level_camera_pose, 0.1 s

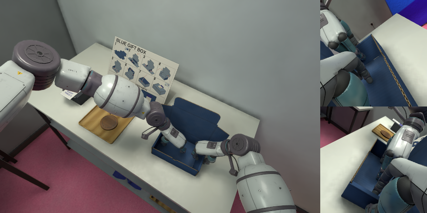R 250 836 318, 3 100 -2, -88 4 48, 6, tips 23 40 153, 24 76 154, 9 56 78. L 123 860 386, 4 100 8, -91 0 42, 47, tips 22 -12 154, 21 -105 155, 8 -54 93. Camera 883, 5 80 60, 100 -7 0
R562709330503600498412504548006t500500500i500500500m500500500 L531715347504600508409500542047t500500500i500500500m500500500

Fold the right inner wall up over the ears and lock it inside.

R563712330503600497412504548000t498505499i500498500 L530721347503600507409500542044t503499501i501504501
